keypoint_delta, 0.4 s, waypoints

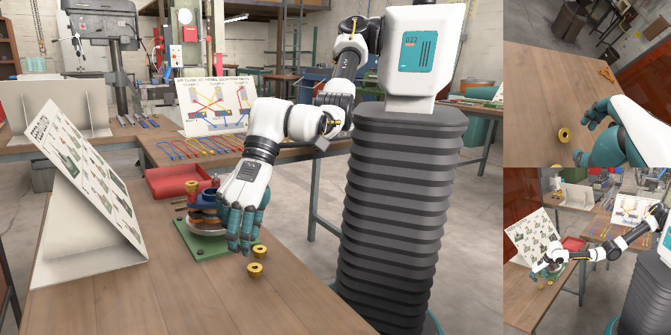R -4 307 503, -6 100 2, -41 0 -91, 38, tips 15 20 124, 24 73 126, 6 73 126, -10 40 66, -22 39 59. Base. Camera 373, 0 33 95, 100 -1 0

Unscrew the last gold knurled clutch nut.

R466431531462483542438484568t500500500i500500500m500500500r500500500l501500500 B500500500
